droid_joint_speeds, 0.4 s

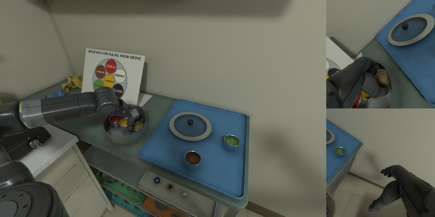R joints 106 58 -71 127 -101 96 -114, 404 -206 233, 0 0 -100, 100 0 0, 96, tips 15 -12 123, 21 106 124, 4 106 125, -13 107 122, -28 104 102. L joints 84 93 -88 120 63 -53 40, 409 423 43, 1 0 -100, -100 -7 -1, 35, tips 15 -11 124, 15 -77 125, 6 -45 62, -10 -43 56, -22 -42 51. Torso joints 293. Base. Camera 84 51 498, 65 46 -60, 56 -83 -2

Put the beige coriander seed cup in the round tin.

[0.00, 0.00, 0.00, 0.00, 0.00, 0.00, 0.00, 0.00, 0.000, 0.000, 0.000, 0.000, 0.000, 0.000, 0.000, 0.000, 0.000, 0.000, 0.000, 0.000, 0.000, 0.000, 0.000, 0.03, 0.01, 0.05, 0.01, 0.06, -0.06, -0.04, 0.60, 0.000, 0.030, 0.002, -0.003, -0.031, 0.003, 0.000, 0.000, 0.000, 0.000, 0.000, 0.000, 0.000, 0.000, 0.000, 0.000, 0.000, 0.000, 0.000]
